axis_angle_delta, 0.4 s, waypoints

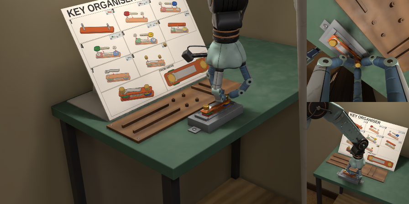R 413 -293 44, 1 -1 -100, 28 -96 1, 18, tips 0 -17 132, 15 8 133, -15 8 133. Base. Camera -171 484 495, 67 -61 -43, -70 -71 -6

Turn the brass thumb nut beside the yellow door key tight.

position: 0.0 0.0 -0.1; rotation: -0.01 0.01 1.00 55.8; gripper: 1.7; thumb: 0.0 0.0 0.0; index: 0.0 0.0 0.0; middle: 0.0 0.0 0.0
base: 0.0 0.0 0.0
